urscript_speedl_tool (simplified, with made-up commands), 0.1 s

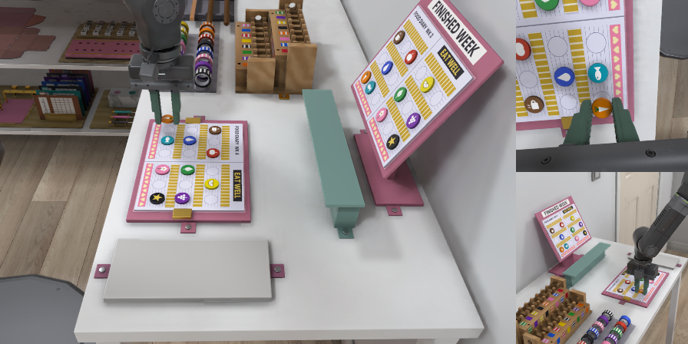R -150 520 746, 0 100 0, -100 0 -3, 23. Camera 564, 3 66 75, 100 -5 0

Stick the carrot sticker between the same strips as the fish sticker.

speedl(in_tool([0.005, -0.007, 0.066, 0.00, 0.00, 0.00]), a=5)
rq_move(202)
